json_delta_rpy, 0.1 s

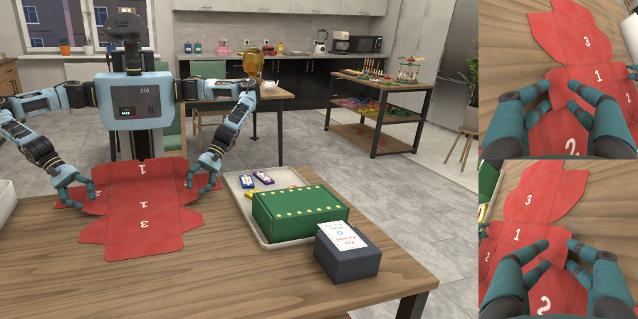R 544 -178 832, 45 57 -69, 26 -82 -51, 24, tips 18 -21 131, 19 19 131, -19 19 130, -19 -21 131. L 549 173 833, 44 -59 -68, -28 -81 52, 24, tips 19 21 131, 19 -19 131, -19 -20 131, -19 21 131. Base. Camera 1531 31 1371, -88 27 -40, 28 96 2

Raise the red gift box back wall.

{"right": {"position": {"x": 1.0, "y": -1.2, "z": 0.1}, "rotation": {"roll": 0.9, "pitch": 0.6, "yaw": -3.1}, "grip": 0.07}, "left": {"position": {"x": 0.7, "y": 0.7, "z": 0.1}, "rotation": {"roll": -1.0, "pitch": 0.9, "yaw": 3.1}, "grip": 0.07}}
